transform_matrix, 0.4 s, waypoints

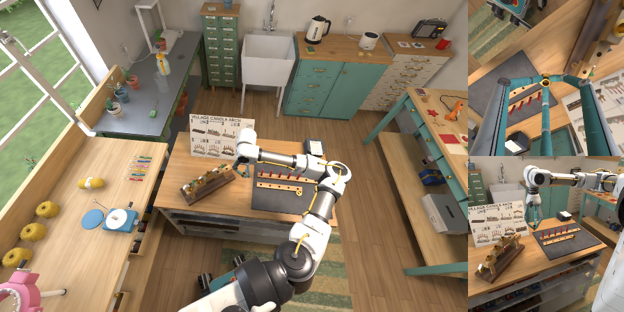R 502 -288 232, -1 0 -100, 100 -3 -1, 14, tips 0 -14 199, 12 7 199, -12 6 200. Base. Camera 53 -26 1174, 51 -23 -83, -40 -91 0
matrix: 0.035 0.999 -0.005 0.502 0.999 -0.035 -0.003 -0.288 -0.003 -0.005 -1.000 0.232; gripper: 0.014; thumb: 0.000 -0.014 0.199; index: 0.012 0.007 0.199; middle: -0.012 0.006 0.200
base: 0.000 0.000 0.000

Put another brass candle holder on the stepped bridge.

matrix: 0.194 0.981 -0.001 0.583 0.981 -0.194 -0.004 -0.198 -0.004 -0.001 -1.000 0.226; gripper: 0.000; thumb: 0.000 -0.010 0.198; index: 0.005 0.004 0.197; middle: -0.005 0.002 0.197
base: 0.000 0.000 0.001
